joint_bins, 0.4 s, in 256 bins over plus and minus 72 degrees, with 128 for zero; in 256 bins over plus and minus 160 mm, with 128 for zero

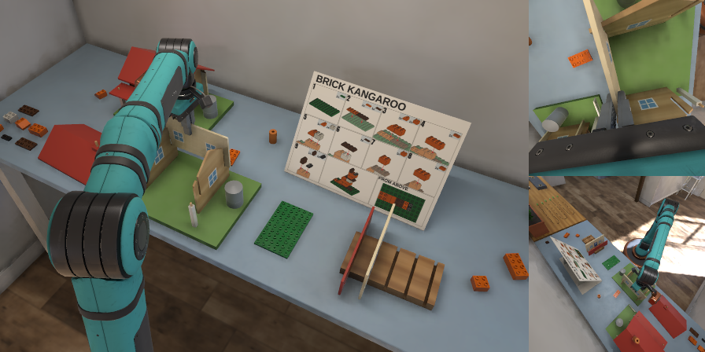R joints -34 13 88 0 79 -65, 661 404 164, 0 0 -100, -99 -15 0, 5. Base. Camera 51 -311 977, 54 41 -74, 60 -80 0

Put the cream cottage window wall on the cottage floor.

128 128 129 128 127 128 0 128 128 128
